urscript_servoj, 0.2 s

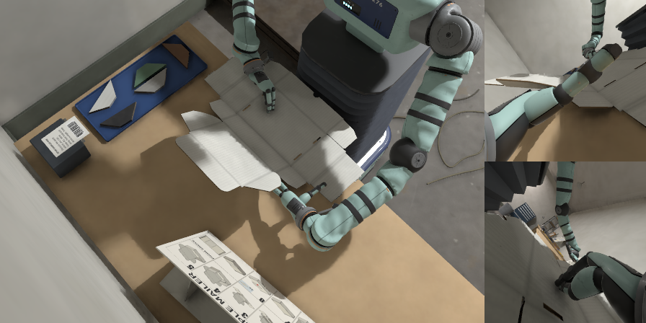R joints 5 47 -39 116 105 -22 -69, 339 -85 810, 31 53 -79, 27 74 61, 0, tips 9 42 101, 19 41 105, 2 45 107. L joints 53 29 -33 42 140 -100 -51, 524 147 815, -25 -36 -90, -10 93 -34, 81, tips 102 -1 27, 31 -108 92, 4 -128 87. Torso joints 258. Base. Camera 978 390 2194, -30 -27 -92, -69 73 1
servoj([0.0810, 0.8186, -0.6739, 2.0225, 1.8304, -0.3912, -1.1957]) # right
rq_move(255) # right
set_thumb([0.009, 0.042, 0.101]) # right
set_index([0.019, 0.041, 0.105]) # right
set_middle([0.002, 0.045, 0.107]) # right
servoj([0.9261, 0.5099, -0.5825, 0.7253, 2.4361, -1.7426, -0.8829]) # left
rq_move(0) # left
set_thumb([0.102, -0.001, 0.027]) # left
set_index([0.031, -0.108, 0.092]) # left
set_middle([0.004, -0.128, 0.087]) # left
set_torso([0.258])
set_base([0.000, 0.000, 0.0000])

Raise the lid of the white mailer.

servoj([0.0884, 0.8055, -0.6872, 1.9991, 1.8175, -0.3922, -1.1967]) # right
set_thumb([0.013, 0.041, 0.102]) # right
set_index([0.018, 0.036, 0.103]) # right
set_middle([0.003, 0.039, 0.104]) # right
servoj([0.9039, 0.5984, -0.6363, 0.9265, 2.4863, -1.7618, -0.8131]) # left
set_index([0.023, -0.125, 0.075]) # left
set_middle([0.004, -0.129, 0.085]) # left
set_torso([0.257])
